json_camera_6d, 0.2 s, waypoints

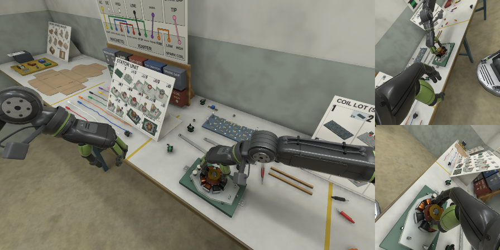R 91 169 580, -1 75 67, -84 -37 40, 41, tips 15 18 124, 24 74 125, 7 73 126, -10 40 66, -21 39 59. L -215 100 456, -1 75 66, -96 17 -20, 33, tips 15 -23 124, 24 -70 125, 6 -71 125, -10 -40 66, -22 -39 59. Base. Head 6 41. Camera 1381, 0 -75 -66
{"right": {"position": [0.091, 0.169, 0.580], "rotation": [-0.542, 0.556, -0.630, -0.840, -0.368, 0.398], "gripper": 0.041, "thumb": [0.015, 0.018, 0.124], "index": [0.024, 0.074, 0.125], "middle": [0.007, 0.073, 0.126], "ring": [-0.010, 0.040, 0.066], "little": [-0.021, 0.039, 0.059]}, "left": {"position": [-0.215, 0.100, 0.456], "rotation": [0.264, 0.634, -0.727, -0.965, 0.166, -0.205], "gripper": 0.033, "thumb": [0.015, -0.023, 0.124], "index": [0.024, -0.070, 0.125], "middle": [0.006, -0.071, 0.125], "ring": [-0.010, -0.040, 0.066], "little": [-0.022, -0.039, 0.059]}, "base": [0.000, 0.000, 0.000], "head": [0.099, 0.719]}

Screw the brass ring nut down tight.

{"right": {"position": [0.091, 0.169, 0.580], "rotation": [-0.585, 0.536, -0.608, -0.811, -0.396, 0.431], "gripper": 0.037, "thumb": [0.015, 0.016, 0.124], "index": [0.024, 0.069, 0.125], "middle": [0.007, 0.067, 0.126], "ring": [-0.010, 0.041, 0.066], "little": [-0.021, 0.039, 0.059]}, "left": {"position": [-0.215, 0.100, 0.456], "rotation": [0.264, 0.635, -0.726, -0.965, 0.166, -0.205], "gripper": 0.033, "thumb": [0.015, -0.022, 0.124], "index": [0.024, -0.070, 0.125], "middle": [0.006, -0.071, 0.125], "ring": [-0.010, -0.040, 0.065], "little": [-0.021, -0.039, 0.058]}, "base": [0.000, 0.000, 0.000], "head": [0.101, 0.718]}
